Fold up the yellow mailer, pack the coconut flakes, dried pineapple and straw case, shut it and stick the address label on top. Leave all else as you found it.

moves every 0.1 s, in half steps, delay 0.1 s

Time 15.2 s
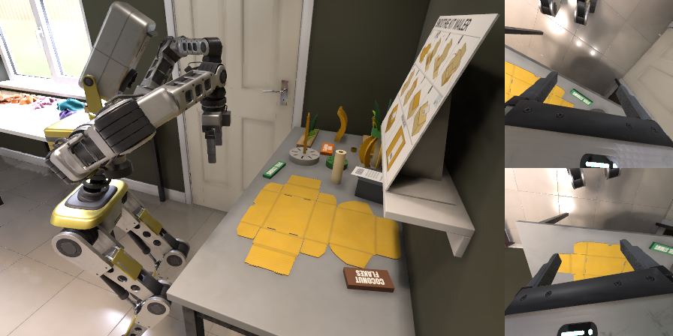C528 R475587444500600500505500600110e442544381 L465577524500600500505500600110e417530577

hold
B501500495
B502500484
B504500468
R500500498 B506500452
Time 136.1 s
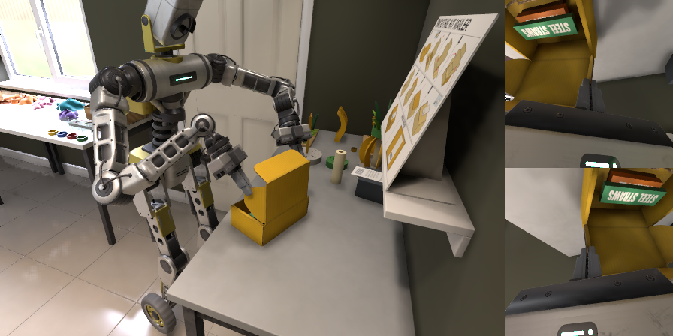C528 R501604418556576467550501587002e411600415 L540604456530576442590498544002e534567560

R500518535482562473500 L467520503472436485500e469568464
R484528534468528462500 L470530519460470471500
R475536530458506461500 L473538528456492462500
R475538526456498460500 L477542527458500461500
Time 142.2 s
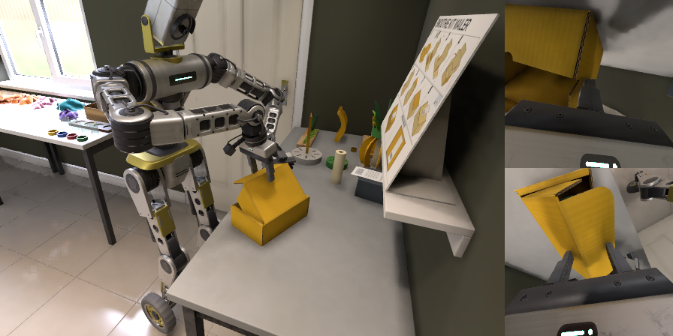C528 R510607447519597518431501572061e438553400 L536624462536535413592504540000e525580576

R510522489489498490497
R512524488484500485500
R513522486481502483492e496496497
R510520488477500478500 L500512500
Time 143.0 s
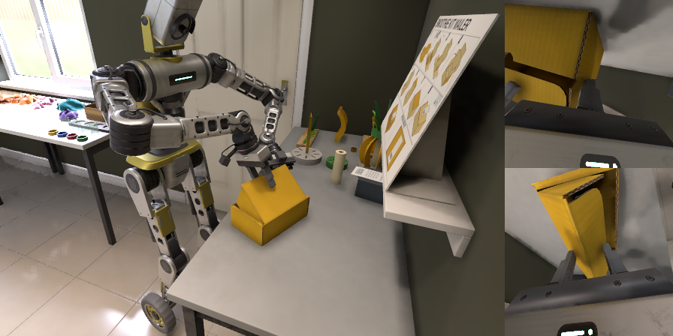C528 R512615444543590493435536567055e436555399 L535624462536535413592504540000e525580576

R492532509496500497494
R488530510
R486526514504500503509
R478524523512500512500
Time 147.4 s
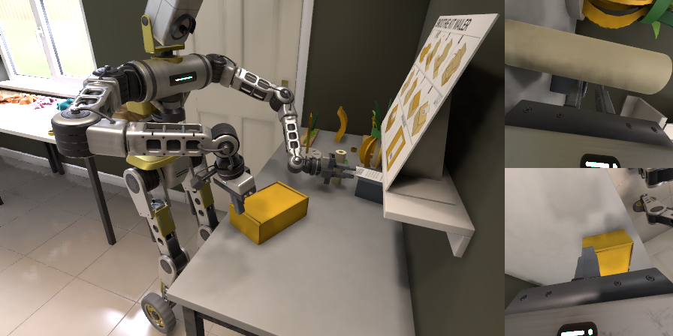C528 R494612408515598514433500575000e414551390 L598625487599508486507400495023e532574549

hold
hold
hold
hold
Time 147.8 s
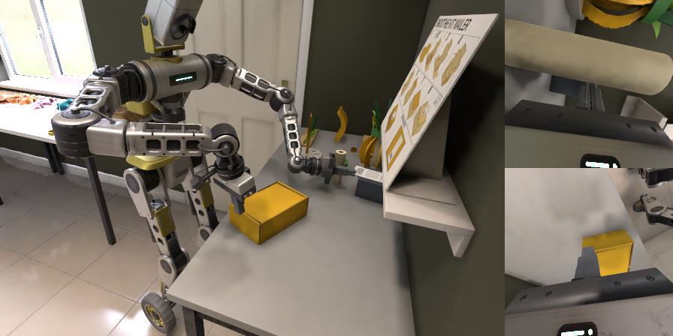C528 R494612408515598514433500575000e414551390 L598625487599508485507400495000e532574549

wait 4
L500498502
hold
hold
hold
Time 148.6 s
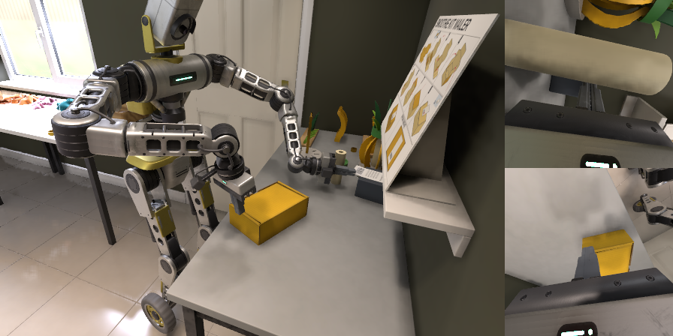C528 R494612408515598514433500575000e414551390 L598625487599508485507400495000e532574549

L500488502
L498474502
L493456505e511472518
L487442504e514462525
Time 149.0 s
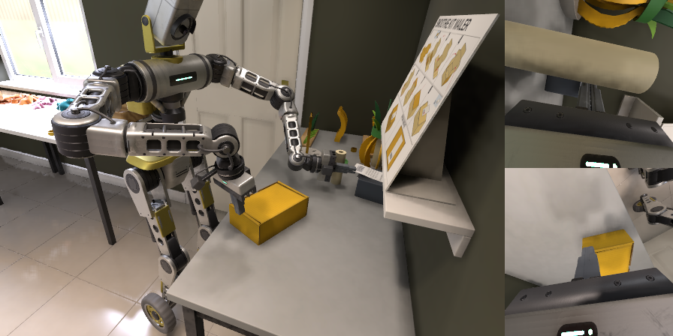C528 R494612408515598514433500575000e414551390 L598621488599508486507400495000e533572550

L476436498e512464524
R498500500 L463438492500502500500e511466522
L443444478498504498500
L425456465498506498500
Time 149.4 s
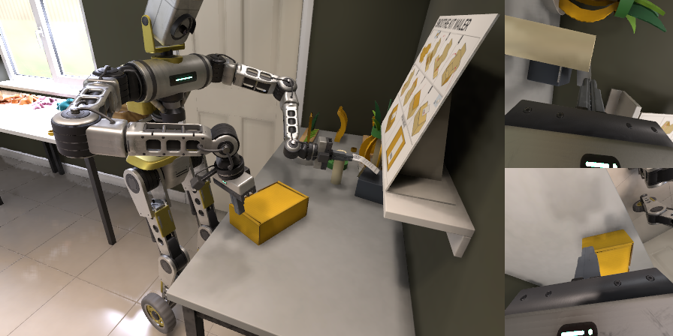C528 R493612408515598514433500575000e414551390 L591608487598508484507400495000e535565555

L414466457500506498500
L412470455500506498500
R502500500 L412478457498506500500e498502463
L414484457498508500500e495504455
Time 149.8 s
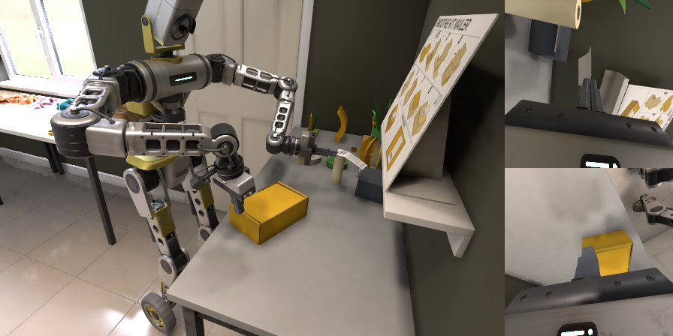C528 R493612408515598514433500575000e414551390 L571600477598507479506400496000e535564550

L414490455498508498500
L412494457500506498500
L412498457500506498500
L410498455498506498500e480520438
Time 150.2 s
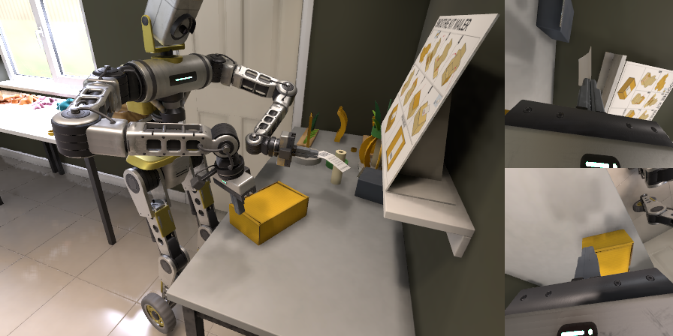C528 R494612408515598514433500575000e414551390 L552599468596506474505400496000e533568539

L410500455498508500500e475520433
L410502455498508500500e468526436
L412506455498506498500e457556454
L414510457498506498500e446580471
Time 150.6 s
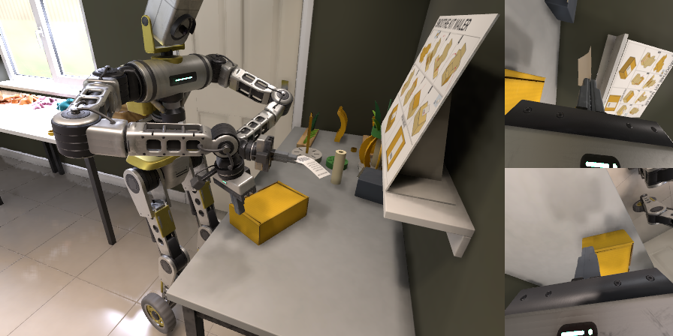C528 R494612408515598514433500575000e414551390 L533599458595505469504400497000e526575527

L416520460500506500500e437584475
L416528458500508500500e434572473
L416536458498508498500e425570475
L418542458498508498500e418570482
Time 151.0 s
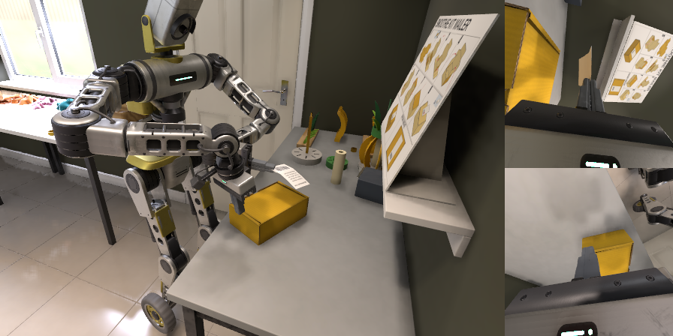C528 R494612408515598514433500575000e414551390 L517604450594505465504400497000e516588522

L419548460498508498500e411568489
L425546463500508500500e412558495
L451528478500506500500e443534499
hold
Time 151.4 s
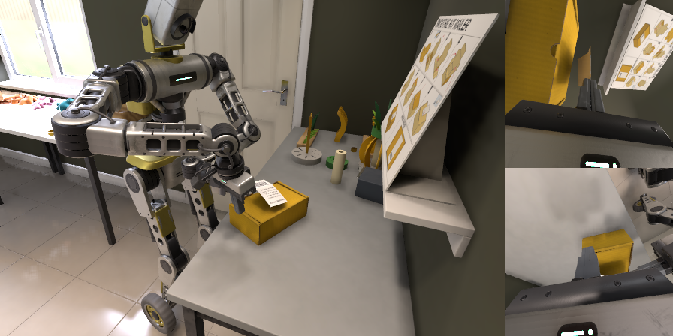C528 R493612408515598514433500575000e414551390 L500613442592503461503400497000e495603519

L500502500
L502502500
R505502505 L500506500
R532504530 L502528500505504505500e491516519
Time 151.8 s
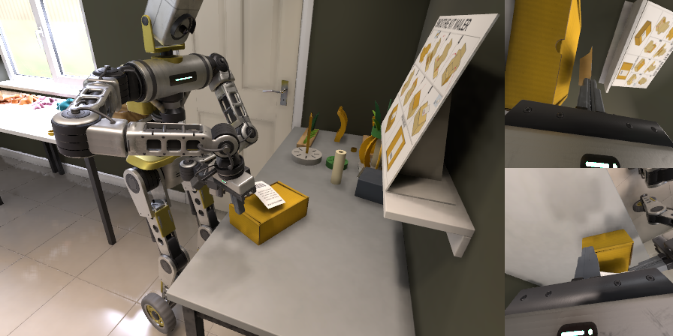C528 R494612408515598514433500575000e414551390 L500614442592503460502400498000e494603520

R563508557498500498500 L504548503511508510500e487522530
R579510572496500497500 L504546503509506508500e490516523
R579510572 L502528500
R574512567498502498500 L500514498
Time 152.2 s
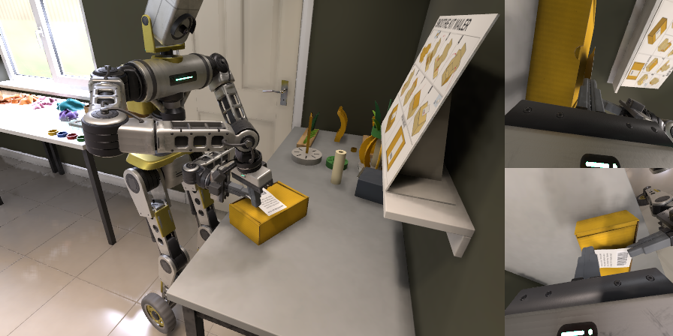C528 R509614422516598513433502575000e430553396 L500622442590510457507401492000e492606524

R565518560498500498500
R542534538498500498500e548514530
R521544518498500498500e523516518
R506532503e509514508
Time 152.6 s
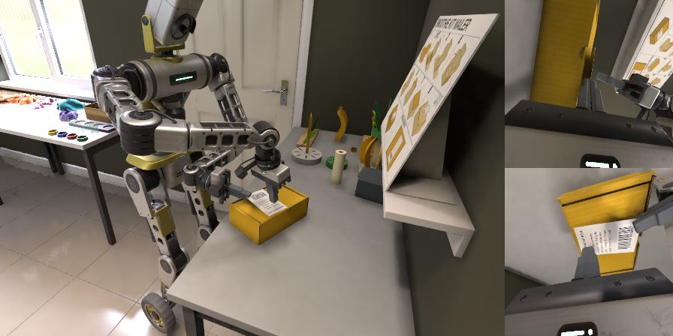C528 R518620430517598511434503575000e441556402 L500623442590510457507401492000e492606524

R500512500e498506500
hold
hold
hold
hold
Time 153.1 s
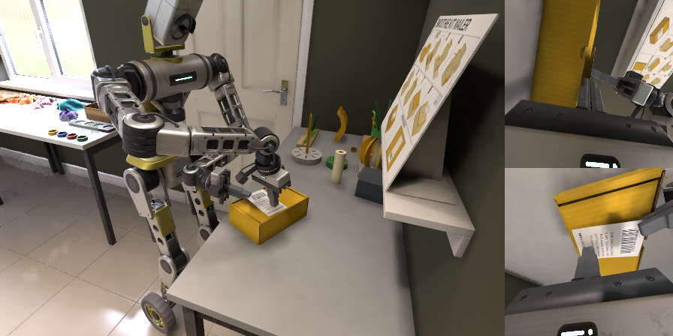C528 R519622430518598511434504575000e441557402 L500623442590510457507401492000e492607524

R500500498
hold
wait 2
R502512500
R502524498
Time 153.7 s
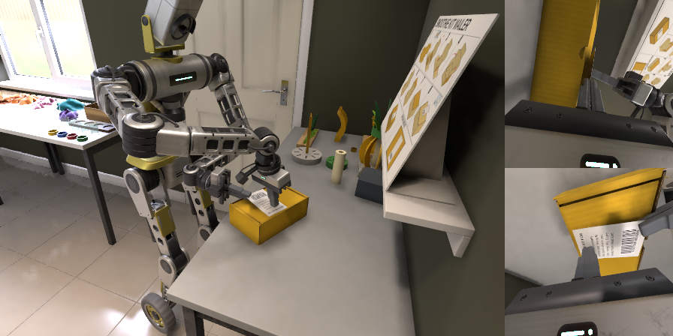C528 R519622430518598511434504575000e441557403 L500623442590510457507401492000e492607524

R500526500
R500520500
R500516500
hold
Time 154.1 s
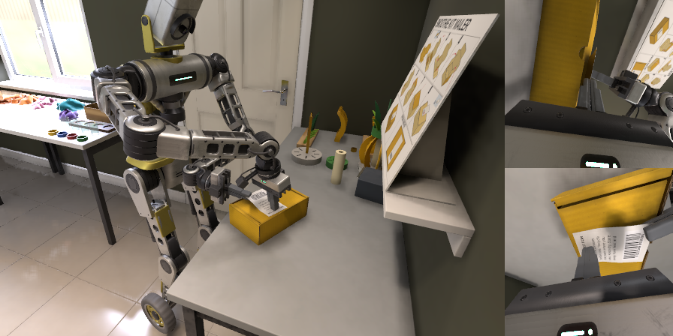C528 R519625430518598511434504575000e441559403 L500623442590509457507401492000e492606524

hold
L498500502500500500513
L498494502
R500514500 L498496502
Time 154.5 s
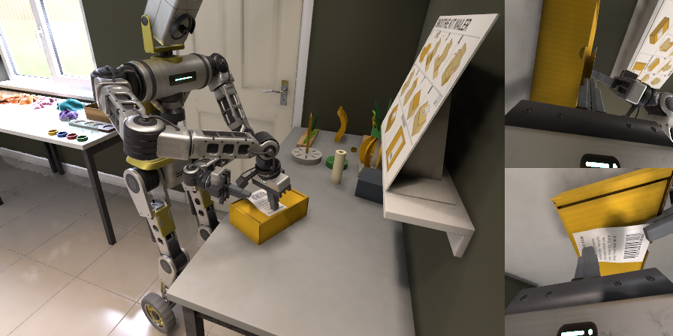C528 R519625430518598511434504575000e441559403 L500622442590509457506400493009e492606524

R500498500
R495484507 L500500500
R470480535
R445490560e475490482 L498500500
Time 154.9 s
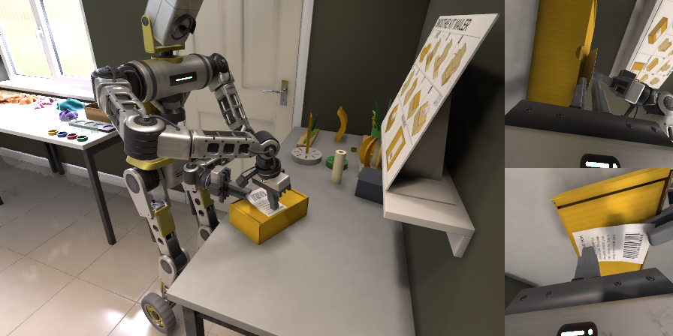C528 R518623431518598511434504575000e440558402 L500621442590509457507401492013e493606524

R456510545
R483522517
R498526502 L500500500
R500524500
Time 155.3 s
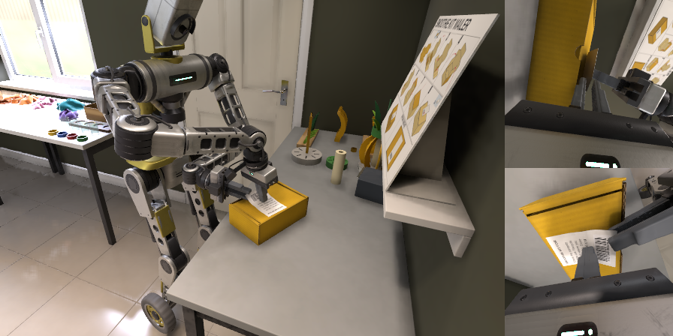C528 R511625439518598511434504575000e438558401 L500621442590509457507401492013e493606524

R502520500
L502502500
L498502502
L491500505e489508506
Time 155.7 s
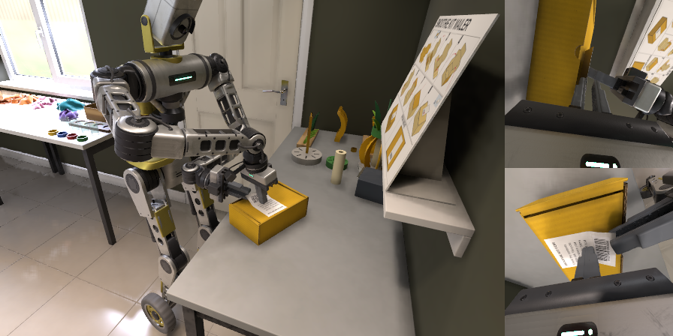C528 R511626439518598511434504575000e438559401 L500621442590509457507401492013e492607524

L485498508e482512511
L478498511e478514512
L465496516e466522519
L456494521e456526523
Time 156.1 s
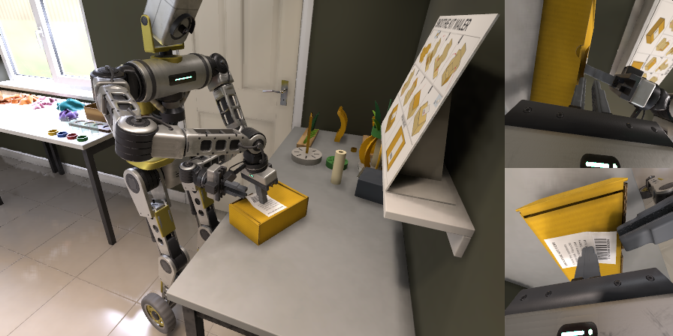C528 R511626439518598511434504575000e438558401 L496621444590509457507401492013e489608526

L469496515e467518517
hold
hold
hold
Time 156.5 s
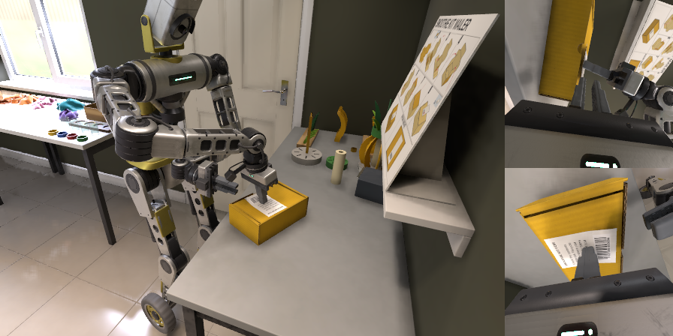C528 R511626439518598511434504575000e438559401 L490620447590509457507401492013e483612529

hold
hold
L504502499
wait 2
L502502498
hold
R502516500 L504500503500500500511
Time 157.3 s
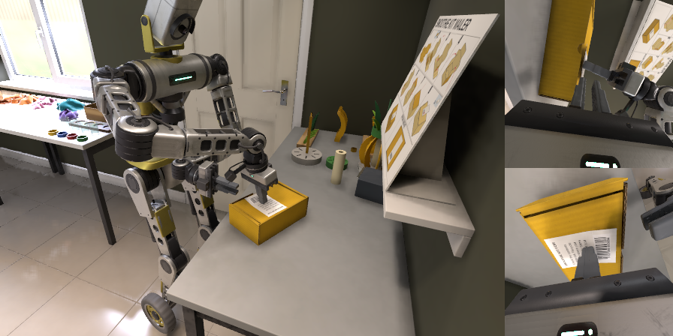C528 R511626439518598511434504575000e438559401 L490620447590509457506401492013e483612529

R500500500 L510490526e501510533
R498482502502500500540 L518480552500500500511e499520565
R495478503500500500540 L520472564e495522580
R495488505500500500540 L519470566500500500511e502512575
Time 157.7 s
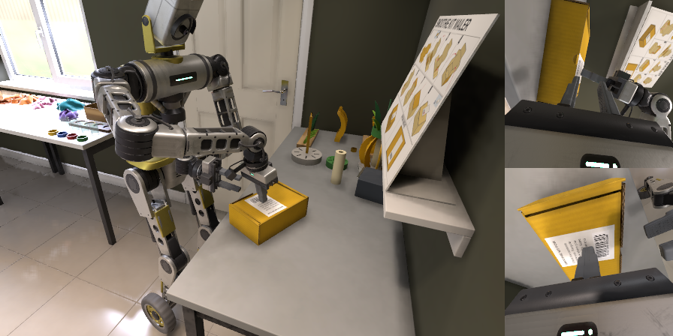C528 R510623439518598511434503575012e438558400 L493617454590510457507401492034e483614536

R497510504500500500522 L521472566
R500522500 L520474562e514500559
R500526500 L512484538e504502539
R500522500 L504494513
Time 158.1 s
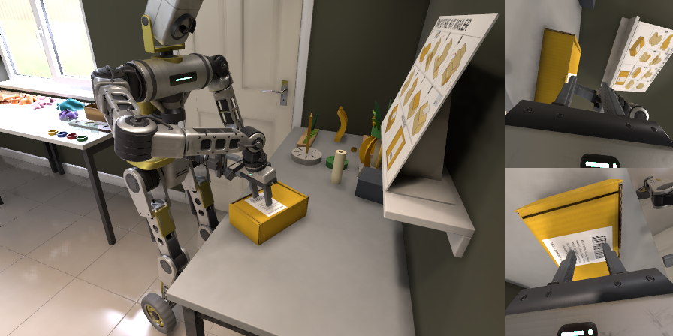C528 R510626440518598511434504575050e437559400 L497611468590510457507401492045e485616552

R500520500
R500516500 L502502498
R500494500
R496468499
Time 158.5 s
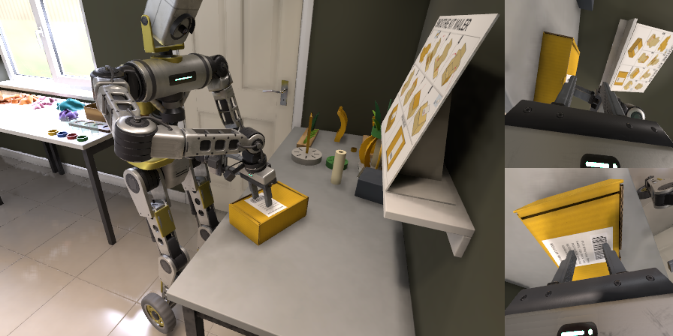C528 R510626440518598511434504575050e437559401 L497611468590510457507401492045e485616553

R484448489
R466446474
R444456456e439468465
R430466444
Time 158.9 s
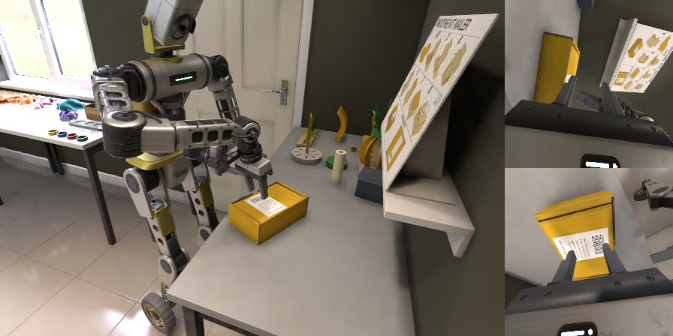C528 R503615435518598511434504575050e430553395 L497611468590510457507401492045e485616552

R423468438
R423470438
R423468440
R423470438
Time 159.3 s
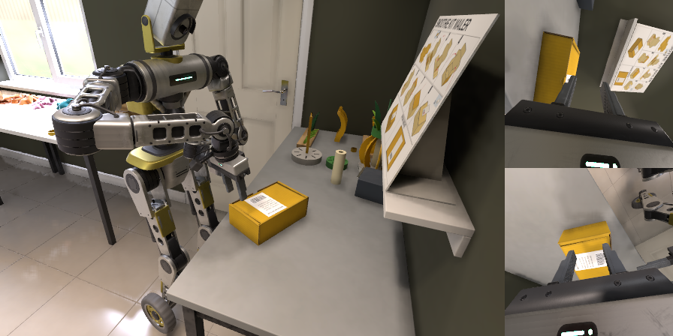C528 R489609423518598511434504575050e415550390 L497611468590510457507401492045e485616552

R423470438
R428472443
R455482466
R486494487
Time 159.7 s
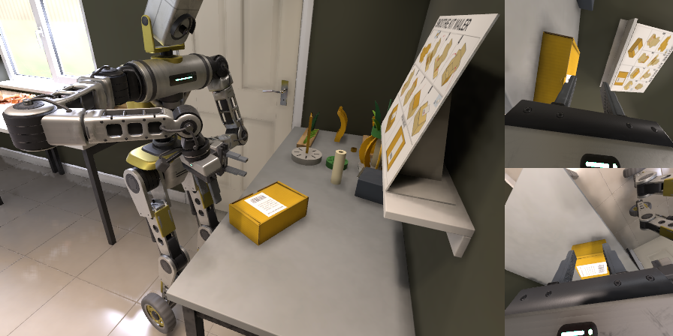C528 R472603411518598511434504575050e392547389 L497611468590509457507401492045e485616552

hold
hold
hold
R498500500
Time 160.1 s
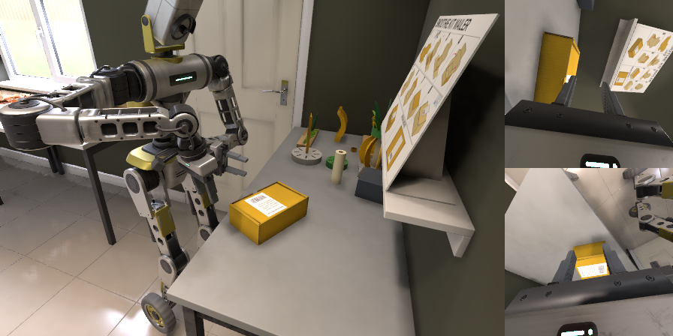C528 R473603410518598511434503575050e392547389 L497611468590510457507401492045e485616552

R500500500 L500500502
hold
hold
hold
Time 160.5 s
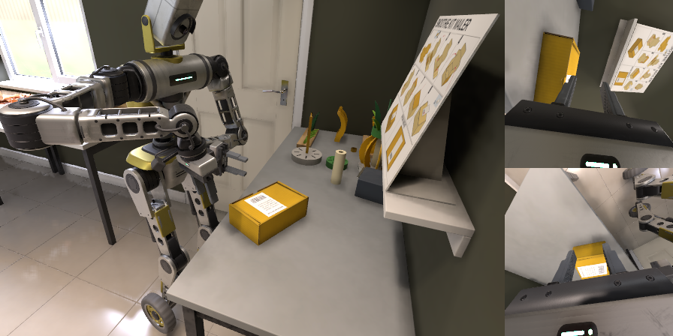C528 R473603410518598511434503575050e392547389 L497611468590510457507401492045e485616553

hold
hold
hold
hold
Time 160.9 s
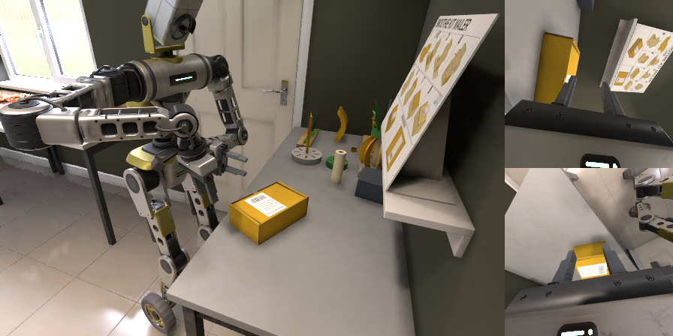C528 R473603410518598511434503575050e392547389 L497611468590510457507401492045e485616553

done
